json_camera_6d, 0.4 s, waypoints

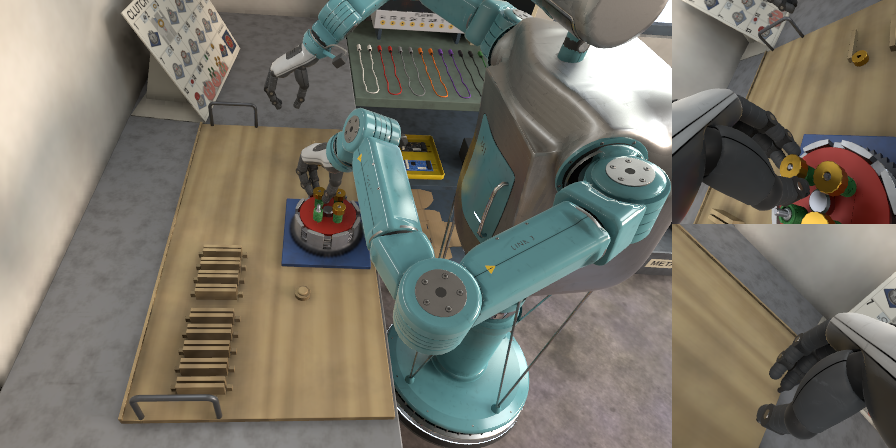R -112 -282 1070, -8 69 72, -100 -3 -9, 26, tips 15 26 125, 24 68 125, 6 67 125. L -31 -62 881, -9 69 72, 72 54 -43, 19, tips 14 -29 125, 24 -64 125, 7 -63 126. Base. Camera 1552, 8 -69 -72
{"right": {"position": [-0.112, -0.282, 1.070], "rotation": [0.037, 0.724, -0.689, -0.996, -0.031, -0.086], "gripper": 0.026, "thumb": [0.015, 0.026, 0.125], "index": [0.024, 0.068, 0.125], "middle": [0.006, 0.067, 0.125]}, "left": {"position": [-0.031, -0.062, 0.881], "rotation": [0.683, -0.482, 0.549, 0.725, 0.541, -0.426], "gripper": 0.019, "thumb": [0.014, -0.029, 0.125], "index": [0.024, -0.064, 0.125], "middle": [0.007, -0.063, 0.126]}, "base": [0.000, 0.000, 0.000]}

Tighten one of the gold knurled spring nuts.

{"right": {"position": [-0.112, -0.282, 1.070], "rotation": [0.037, 0.724, -0.689, -0.996, -0.031, -0.086], "gripper": 0.026, "thumb": [0.014, 0.027, 0.125], "index": [0.024, 0.068, 0.125], "middle": [0.006, 0.068, 0.125]}, "left": {"position": [-0.031, -0.063, 0.882], "rotation": [0.783, -0.393, 0.482, 0.615, 0.605, -0.506], "gripper": 0.003, "thumb": [0.017, -0.041, 0.122], "index": [0.023, -0.061, 0.125], "middle": [0.007, -0.058, 0.124]}, "base": [0.000, 0.000, 0.000]}
